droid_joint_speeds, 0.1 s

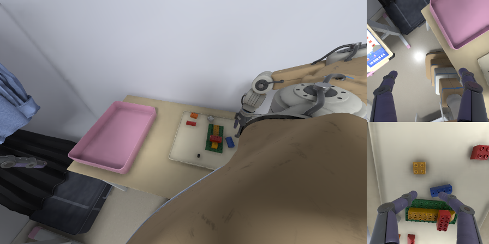R joints 77 103 -112 113 -55 -10 -29, 142 -548 816, -1 1 -100, -57 82 1, 44, tips 0 -31 146, 0 30 146. L joints 125 20 -108 94 -83 32 -110, 399 194 1090, 0 0 -100, 0 -100 0, 126, tips 0 75 146, 0 -74 147. Torso joints 525. Base. Head -45 51. Camera 71 -56 1389, 44 -44 -78, -71 -71 0

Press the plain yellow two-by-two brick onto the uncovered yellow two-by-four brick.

[-0.13, 0.10, -0.22, -0.37, 0.45, 0.14, -0.50, 0.65, 0.000, 0.000, 0.000, 0.000, 0.000, 0.000, 0.01, 0.00, 0.00, -0.01, -0.01, 0.01, -0.02, 0.00, 0.000, 0.000, 0.000, 0.000, 0.000, 0.000, -0.006, 0.000, 0.000, 0.00, 0.00, 0.00]
